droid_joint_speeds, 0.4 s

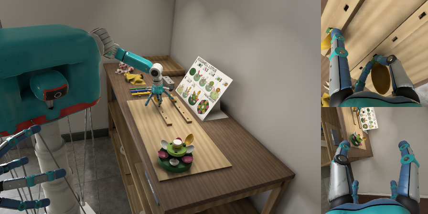R joints 79 70 -82 87 -3 60 154, 490 -176 429, -7 97 -24, 92 15 37, 126, tips 0 -73 123, 72 0 123, 0 72 123, -72 0 123. L joints -57 42 35 104 -122 65 -58, 16 671 65, 8 15 -98, 89 -46 0, 9, tips 0 10 123, 86 0 117, 0 -13 122, -87 0 116. Torso joints 600. Base. Camera 863 -262 769, -58 64 -51, 71 70 8

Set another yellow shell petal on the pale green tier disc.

[0.00, 0.00, 0.00, 0.00, 0.00, 0.00, 0.00, 0.00, 0.000, 0.000, 0.000, 0.000, 0.000, 0.000, 0.000, 0.000, 0.000, 0.000, 0.000, 0.000, 0.28, 0.00, 0.07, 0.65, -0.28, 0.75, 0.95, 1.00, 0.000, 0.000, 0.000, 0.000, 0.000, 0.000, 0.000, 0.000, 0.000, 0.012, 0.000, 0.006, 0.001, 0.000, 0.000, 0.000]
